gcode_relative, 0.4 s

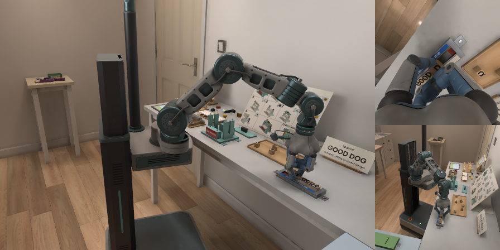R 452 -385 37, 0 0 -100, 96 26 0, 18, tips 0 -18 157, -23 0 94, 0 19 158, 16 0 122. Base. Camera -178 -1048 528, 28 89 -36, 96 -29 2

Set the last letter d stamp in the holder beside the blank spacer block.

G91 G1 X0.1 Y-0.4 Z-0.2 A0.0 B0.0 C0.0 S17.9
M100 (thumb) 0.0 -10.8 2.2
M100 (middle) 0.0 11.4 3.7
